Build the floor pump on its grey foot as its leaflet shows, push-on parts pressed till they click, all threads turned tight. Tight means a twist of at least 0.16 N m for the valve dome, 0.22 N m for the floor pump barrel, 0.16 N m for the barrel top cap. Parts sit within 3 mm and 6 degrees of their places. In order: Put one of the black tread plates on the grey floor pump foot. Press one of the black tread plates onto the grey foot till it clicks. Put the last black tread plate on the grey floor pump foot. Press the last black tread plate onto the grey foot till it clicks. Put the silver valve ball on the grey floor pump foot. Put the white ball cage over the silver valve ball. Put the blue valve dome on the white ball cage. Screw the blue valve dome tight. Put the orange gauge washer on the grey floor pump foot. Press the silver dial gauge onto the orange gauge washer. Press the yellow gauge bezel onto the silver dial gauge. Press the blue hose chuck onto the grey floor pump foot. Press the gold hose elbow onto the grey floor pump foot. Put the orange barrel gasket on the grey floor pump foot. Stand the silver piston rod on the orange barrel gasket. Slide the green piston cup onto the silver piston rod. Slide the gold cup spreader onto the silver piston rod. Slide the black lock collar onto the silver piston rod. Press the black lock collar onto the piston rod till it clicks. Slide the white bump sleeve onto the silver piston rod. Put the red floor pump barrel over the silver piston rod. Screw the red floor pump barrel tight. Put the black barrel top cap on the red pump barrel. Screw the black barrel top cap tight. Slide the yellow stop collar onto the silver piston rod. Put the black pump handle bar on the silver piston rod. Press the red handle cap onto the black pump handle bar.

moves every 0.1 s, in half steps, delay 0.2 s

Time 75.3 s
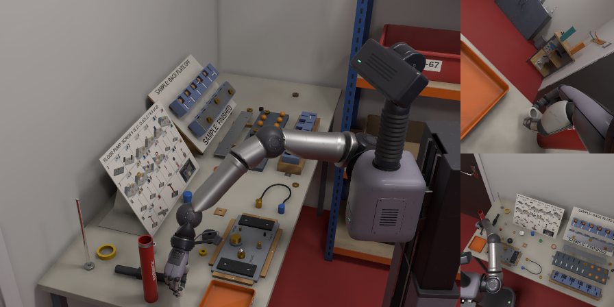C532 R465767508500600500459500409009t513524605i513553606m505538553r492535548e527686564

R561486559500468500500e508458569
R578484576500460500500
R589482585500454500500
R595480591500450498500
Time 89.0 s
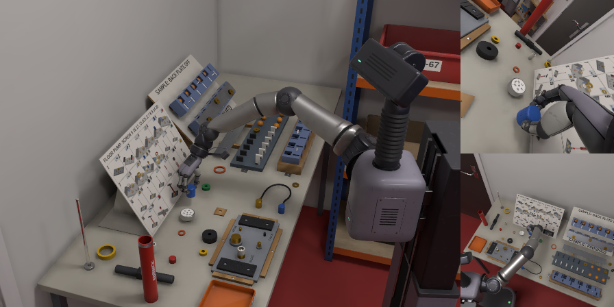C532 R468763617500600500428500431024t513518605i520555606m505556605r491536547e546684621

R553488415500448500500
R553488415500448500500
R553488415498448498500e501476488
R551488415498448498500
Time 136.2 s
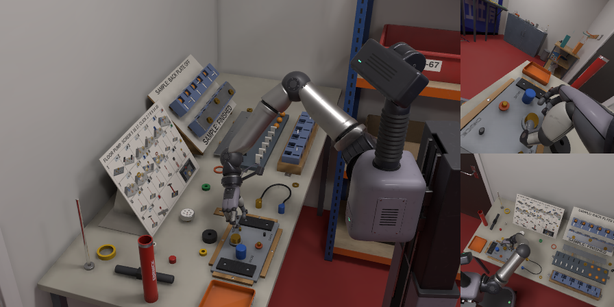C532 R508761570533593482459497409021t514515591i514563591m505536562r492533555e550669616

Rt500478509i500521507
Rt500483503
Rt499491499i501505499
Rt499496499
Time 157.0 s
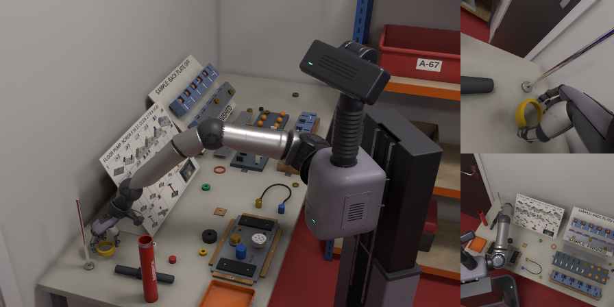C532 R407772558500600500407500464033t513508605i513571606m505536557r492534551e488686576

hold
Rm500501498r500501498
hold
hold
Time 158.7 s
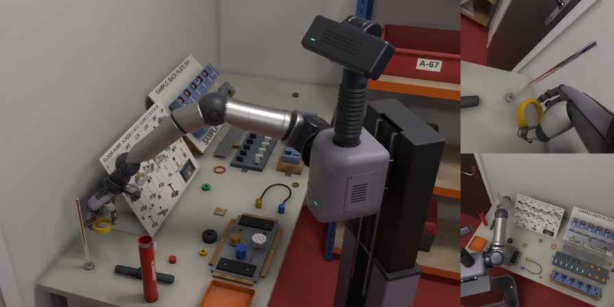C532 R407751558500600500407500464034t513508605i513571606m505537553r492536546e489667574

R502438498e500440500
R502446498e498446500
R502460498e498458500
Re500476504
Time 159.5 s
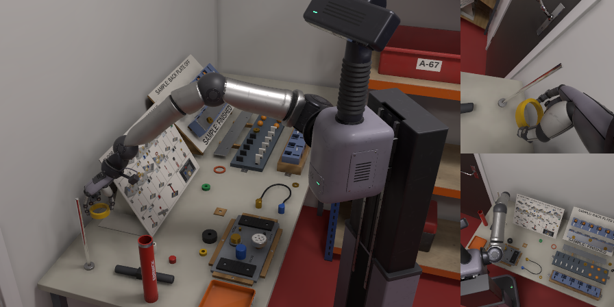C532 R407738558500600500407500464034t513508605i513571606m505537553r492536546e489652575

hold
R526502501500490500500
R552508501500476500500
R576510502500462500500
R590512501500454500500
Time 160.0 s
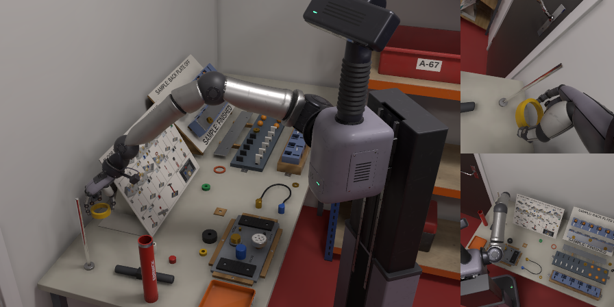C532 R407737558500600500407500463034t513508605i513571606m505537553r492536546e489652576

R596512499500450500500
R598512495500450500500
R598512495500448500500
R600512498500448500500
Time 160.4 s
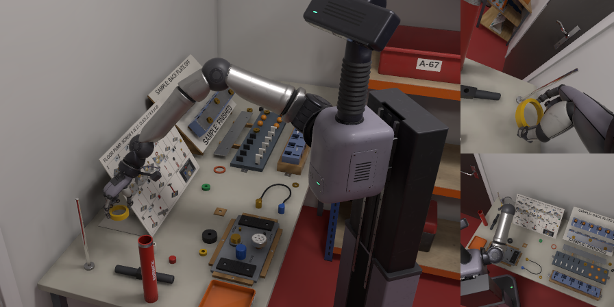C532 R422740559500600500419501441034t513508605i513571606m505537553r492536546e492648589

R600514500500448500500
R600514500500450500500
R600514500500450498500
R600514500500448498500
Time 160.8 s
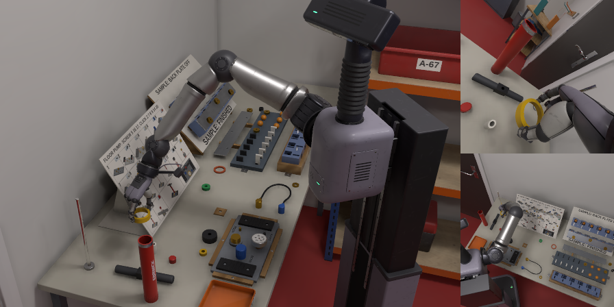C532 R437743559500600501439501421034t513508605i513571606m505537553r492536546e496647601

R598516499500448498500
R598516499500448498500
R598516501500450500500e520502531
R600516502500450500500
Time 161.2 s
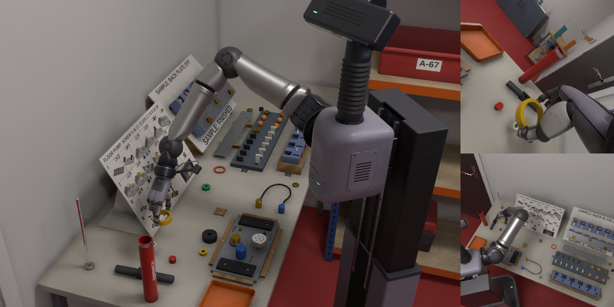C532 R453745559500600501464501407034t513508605i513571606m505537553r492536546e500648609

R600516502500450500500
R600516500500448498500
R598514499500448498500
R598516499500448498500
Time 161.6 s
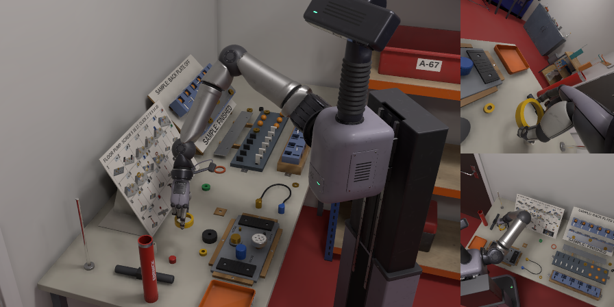C532 R466748559499600501487501401034t513508605i513571606m505537553r492536546e503648614

R598516501500450498500
R598516501500450500500
R598514501500450500500
R598514501500448500500
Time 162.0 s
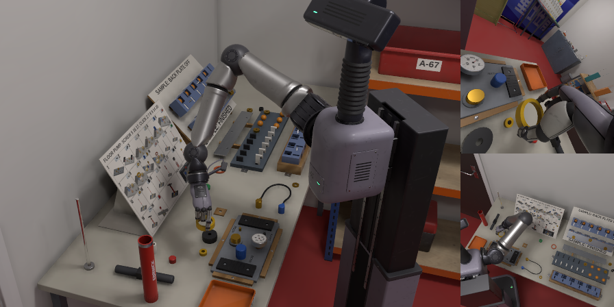C532 R484751560500600501519501402034t513508605i513571606m505537553r492536546e505649617

R598514499500448500500
R600516502502450498500
R600516502502450498500
R598516501500450498500
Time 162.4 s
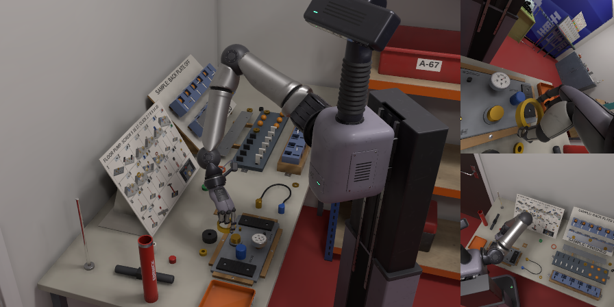C532 R499754560499600501546501411034t513508605i513571606m505537553r492536546e505649616

R596518499500450500500
R590520499500452500500
R570532500500464500500
R546540499500478500500
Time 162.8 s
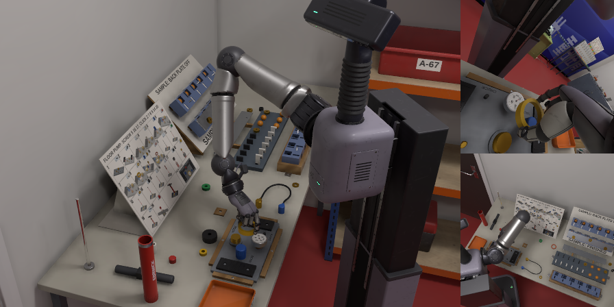C532 R515757560499600501568501427034t513508605i513571606m505537553r492536546e502649612

R524536499
hold
R504510498500498500500
hold
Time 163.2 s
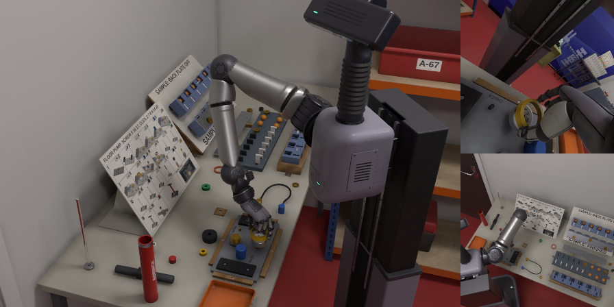C532 R522762560499600501577502436034t513508605i513571606m505537553r492536546e497653607

hold
hold
R498500500
R498502502
R498502502
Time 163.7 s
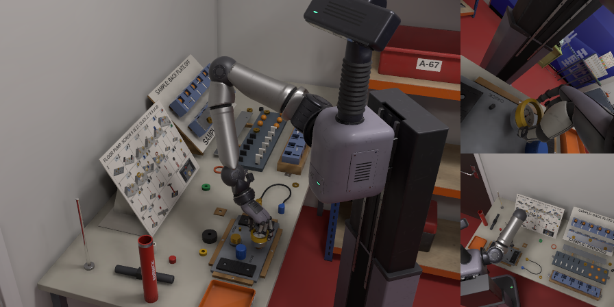C532 R522763560499600501577501437034t513508605i513571606m505537553r492536546e496654606

R500504500
R500508500
R500514498
R500518498
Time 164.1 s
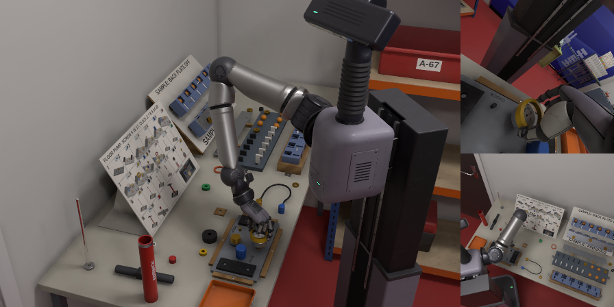C532 R522764561499600501577501437034t513508605i513571606m505537553r492536546e497654607

R500518498
R502514500
R502510500
hold
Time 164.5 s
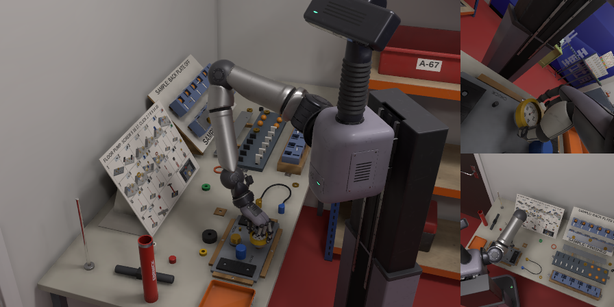C532 R522766561499600501577501437034t513508605i513571606m505537553r492536546e496657606

R500502498
hold
hold
Rt501512499i500488499r500500501
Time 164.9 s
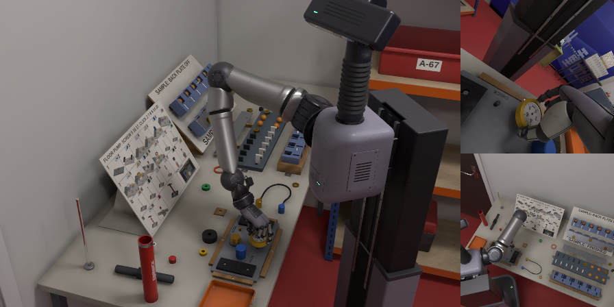C532 R522768561499600501577501437034t513508605i513571606m505537553r492536546e495658606

Rt501521497i501479497m500500501
R502504498t502529494i502471494
R502508498i503471494
R502512498t502530493i503470493
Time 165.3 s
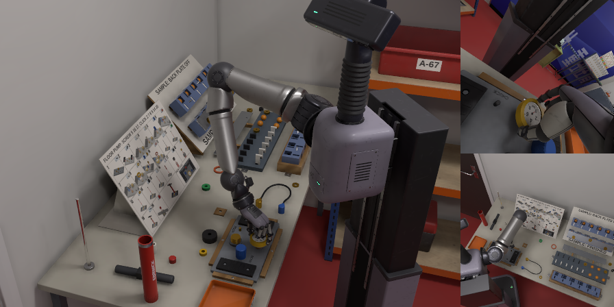C532 R522768561499600501577501437033t513509605i512571605m505537553r492536547e495658606

R500514500m500500499
R500516500
R500518500
R498520500
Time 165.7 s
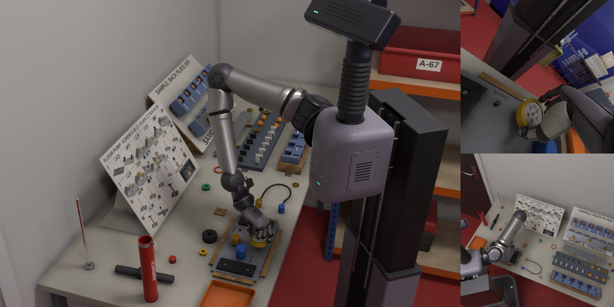C532 R522768561499600501577501437032t513508604i511570605m505537553r492536547e495659606

R498520500
R498518500
hold
hold
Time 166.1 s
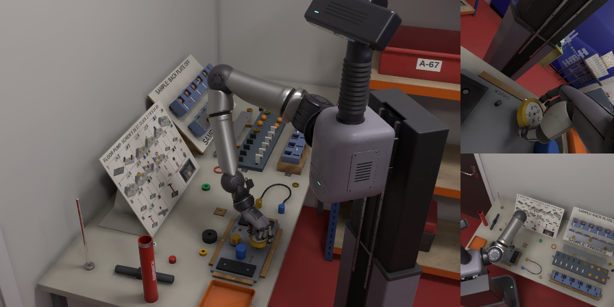C532 R522769561499600501578501437032t513508604i511569605m505537553r492536547e495660606

hold
R498508500
R498502500
R498498500
R498494500
hold
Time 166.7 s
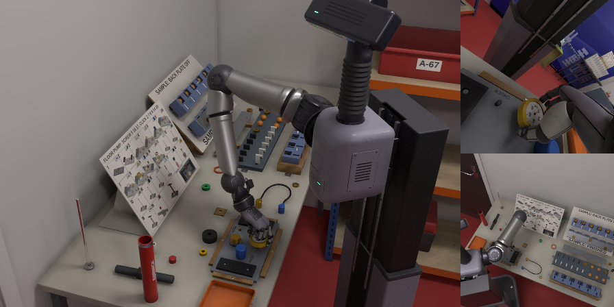C532 R522769561499600501577501437032t513508604i511569605m505537553r492536547e495660606

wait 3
Rt500515499i502485499
Rt500499500i500499500
Rt500498500i500501500
R500498498t500497500i500502500
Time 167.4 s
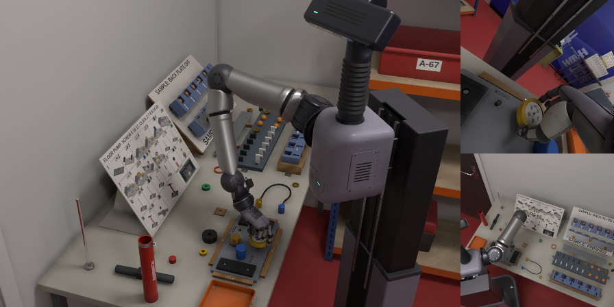C532 R522769561499600501577501437032t513508604i511570605m505537553r492536547e495659606

Rt500497500i500503500
Rt500493500i500507500m500499502r500499502
Rt500491500i501510500m500500505r500499504
Rt499494500i501505500m500500505r500499504
Ri501501500m500500505r500499505
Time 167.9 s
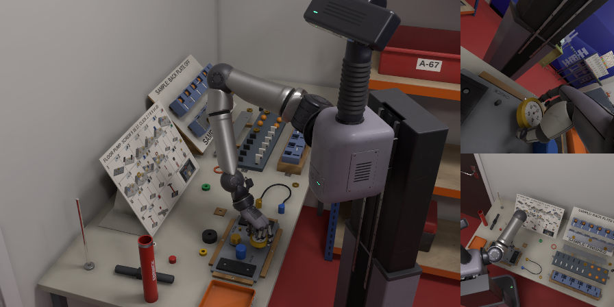C532 R522769561499600501577501437040t513503605i511576605m505537553r492536548e495659606

Ri501499500m500500505r500499504
R500488498r500499503
R500470500m500500503
R500454508r500500501e519456513
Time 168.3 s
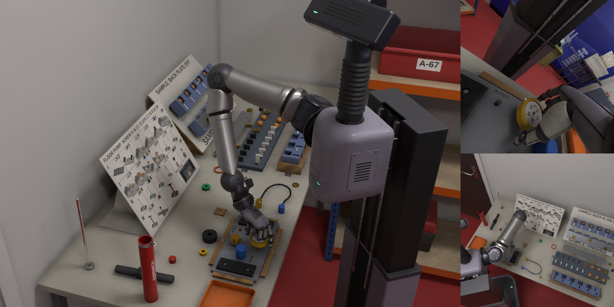C532 R522769561499600501577501437048t512497605i512581605m505537560r492534554e495659606

R497446526500498498500e531448526
R496450538
R496458544500498498500
R496470536500498500500t500501500
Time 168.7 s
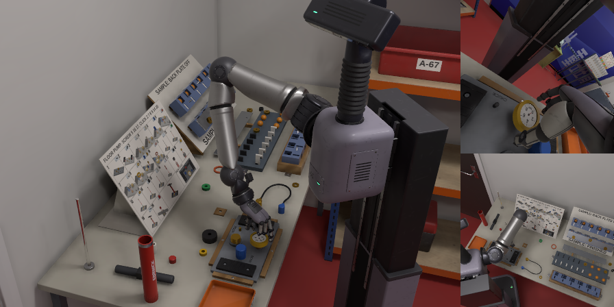C532 R521763562499600501578501437048t512497605i512581605m505537562r492534555e497653608

R497482522
hold
hold
hold
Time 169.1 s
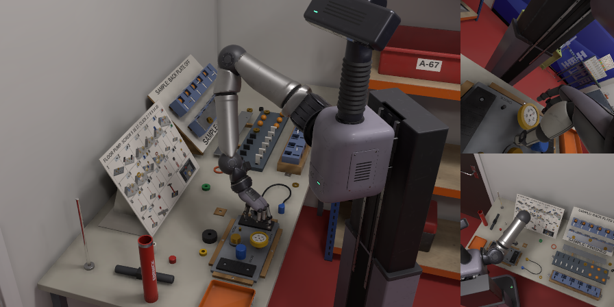C532 R520758568499600500578501438048t512498605i512581605m505537562r492534555e503648613

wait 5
R500500500
hold
hold
Rt500499500
Rt500498500i502502500m499501510
Rt500495500i505506500m499511529
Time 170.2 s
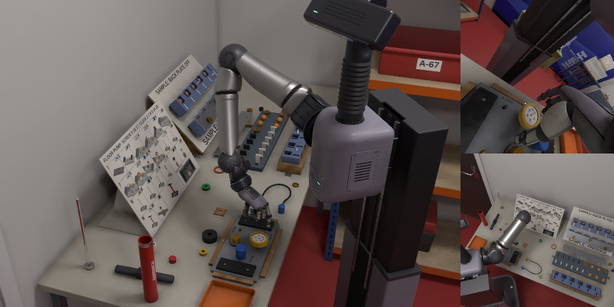C532 R520757569499600501578501438047t512498605i512581605m505537562r492534555e503647614

Rt500493499i506507499m499537539
Rt500494499i505505499m501549531
Rm501540513
Rm501522501
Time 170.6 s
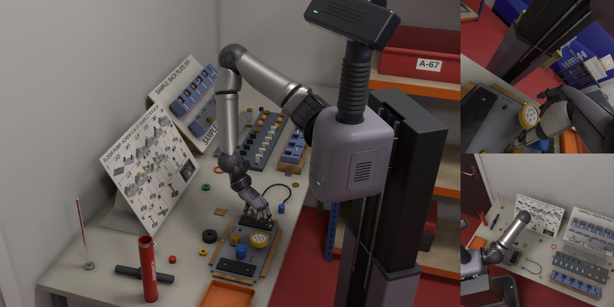C532 R520757569499600501578501438061t512493604i517587605m504548592r492534555e504647614

Ri501503499
hold
R499498510t500508501i500494500m500491500
R496494536500498500500i500490500m500487500
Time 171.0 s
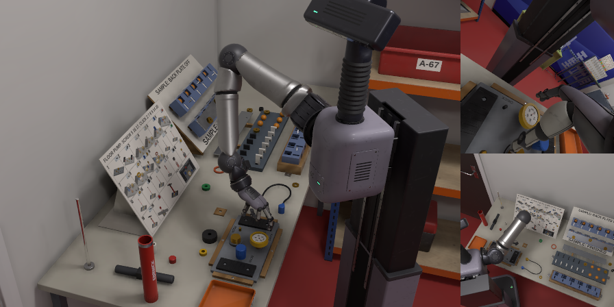C532 R520757569499600501578501438080t512490603i519586605m505588605r492534555e504647614

R492492570500496500500t500507501i500493500
R488488604500494500500t500505500i500497500
R501490624500492500500t500502500
R523494631500490498500t500511501i500494500m500495500r500500499
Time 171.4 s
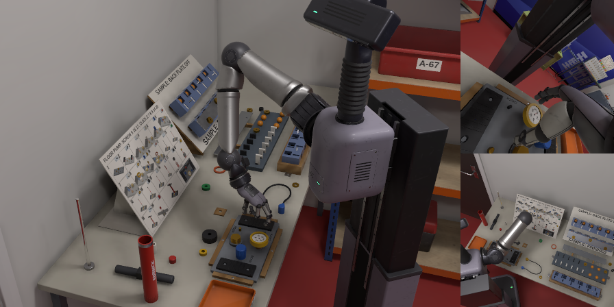C532 R520757572499600501579501438069t512497604i520579605m505579605r492534555e507646617

R553504625500490498500t500503500i500499500m500498500r500500501
R586514605500490498500t501511500i500496500m500495500r500500499
R609524584502490498500t500497499i500502500m500503500r500500501
R619530565502490500500
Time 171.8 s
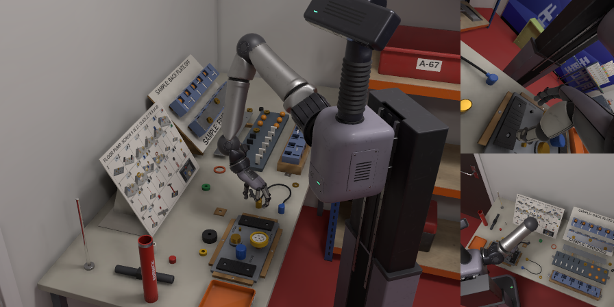C532 R520756591499600500581501442058t512504605i520575606m505574605r492534555e518643626

R602538546
R571546528t500497500
R539546514
R518534505500498498500
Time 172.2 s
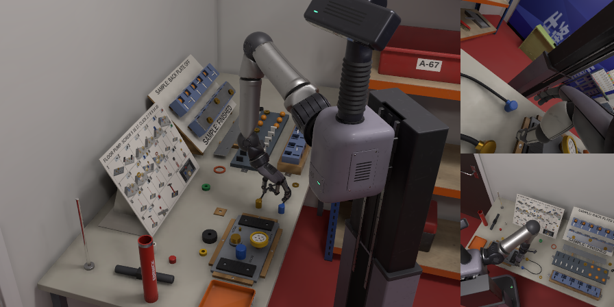C532 R538761606499600500584500446060t512503604i520576606m505576605r492534556e522644629

R506520500
hold
hold
hold
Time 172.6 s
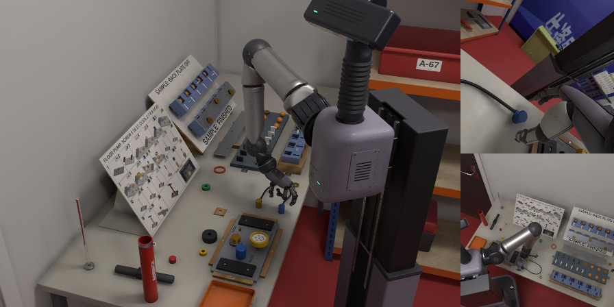C532 R543767608500600500585500447062t512502604i520576606m505577605r492534556e521651632

hold
R500514498t500508500i500494500m500492500
R500528498t500512500i500489500m500488500
R500538498t500512500i500489500m500489500
R500538498t500502500i500500499m500499500r500500499
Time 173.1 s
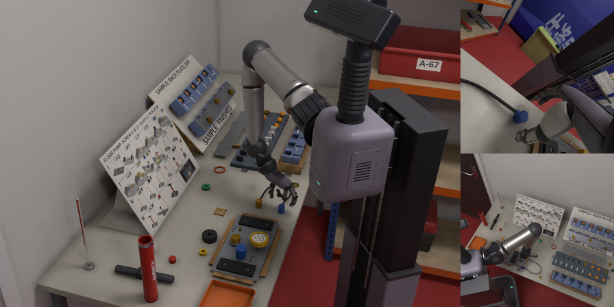C532 R543767608500600500585500447061t512502605i520576606m505577605r492534556e521652632

R500530498t500506499i500498499m500497499r500500498
R500518498t500499500i500499500m500499500r500500499
Rt500504500i500495500m500497500
Rt500501500i500498500r500500501
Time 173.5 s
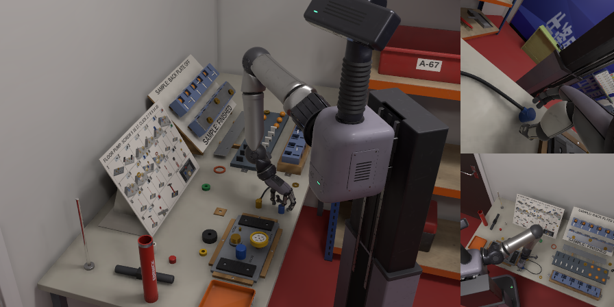C532 R543774608500600500585500447041t513513604i520568605m505567605r492534555e521658634

Rt500504500
Rt500502500i500497500m500497500
Rt500504500i500496500m500496500
Rt500504500i500496500m500496500
Rt500504500i500496500m500496500
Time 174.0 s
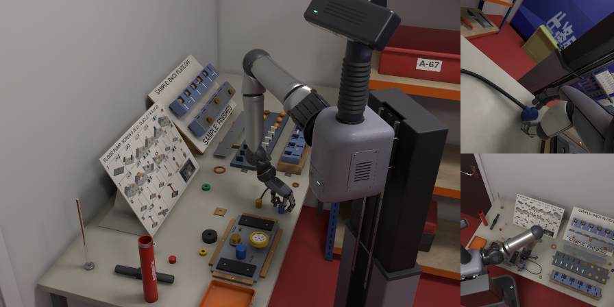C532 R543775608500600500585500447034t513517604i520564605m505564605r492534555e521659634

Rt500504500i500496500m500496500
Rt500504500i500496500m500496500
Rt500504500i500496500m500496500
Rt500504500i500496500m500496500
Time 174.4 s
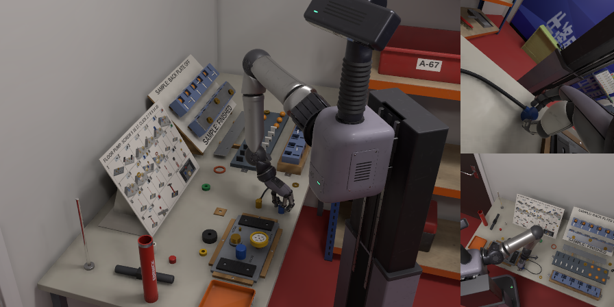C532 R543775608500600500585500447025t513521604i520559605m505559605r492534555e521659634

Rt500504500i500496500m500496500
Rt500499500i500498500m500501500
Rt500505498m500499499
Rt501510497i500497499m500496498r500500498
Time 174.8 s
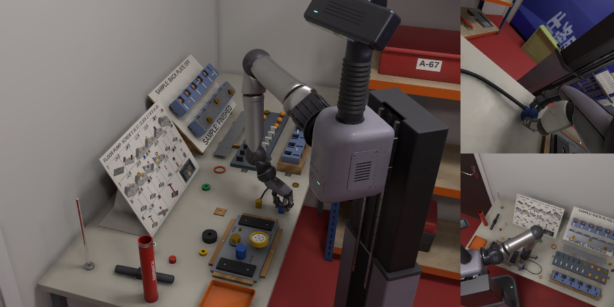C532 R543775608500600500585500447017t513524605i520554605m505554605r492534555e521659634

Rt501514496i499495498m500494498
R500492498r500500497
R500486498i499494498
R500474498r500500498
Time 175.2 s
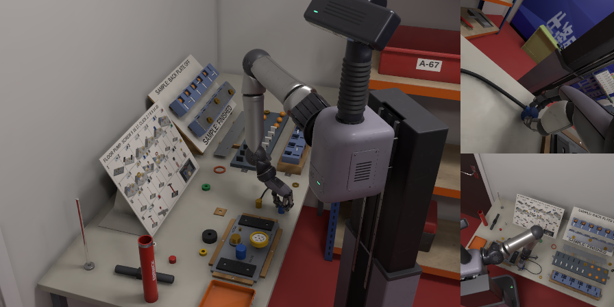C532 R543775608500600500585500447015t513526604i520554605m505554605r492534554e521659634

R500466498r500500498
R500458498r500500498
R500454498
R500464498r500500498
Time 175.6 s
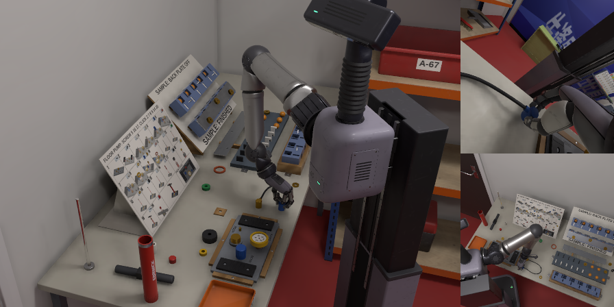C532 R543771608500600500585500447015t513526604i520554605m505554605r492534551e521656633

R500476498
hold
Rr500501498
hold
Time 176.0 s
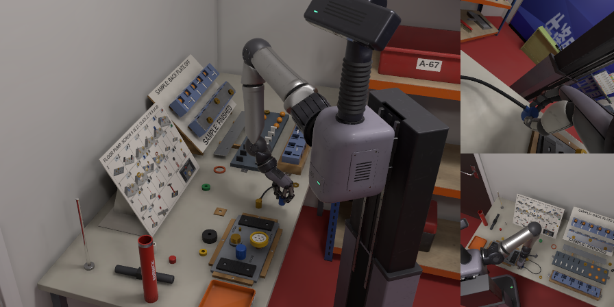C532 R543766608500600500585500447015t513526604i520554605m505554605r492534549e521650631

hold
R489500479502498498500
R478502457504494494500t501511497r500501500
R469502438504494494500
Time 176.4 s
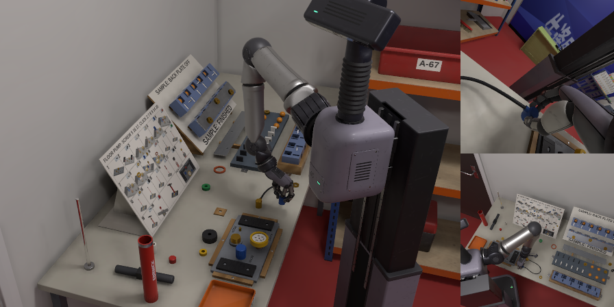C532 R543765608500600500585500447015t513526604i520554605m505554605r492535547e521649631

R464502428504496494500
R464502426
R464502426
R464500424
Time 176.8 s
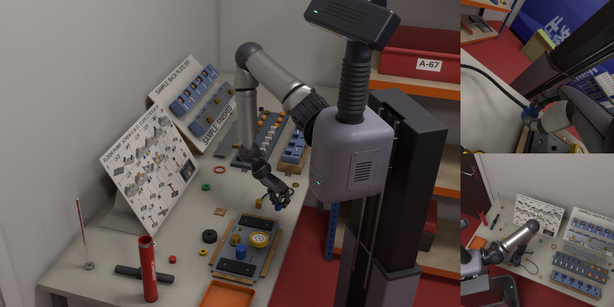C532 R538766599503600502586498450015t513526604i520554605m505554605r492536547e516651628

R464500424
R464500424
R466502426
R468502430
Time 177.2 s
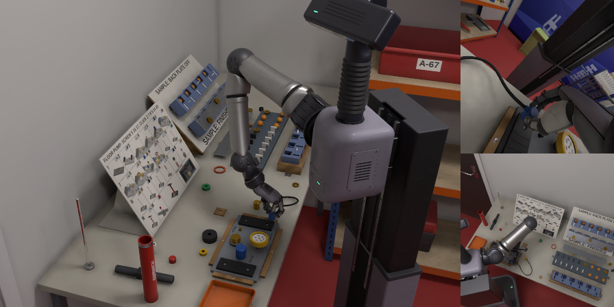C532 R533766589504600503586498450015t513526604i520554605m505554605r492536547e509654624

R471500436
R480500455
R489500473
hold
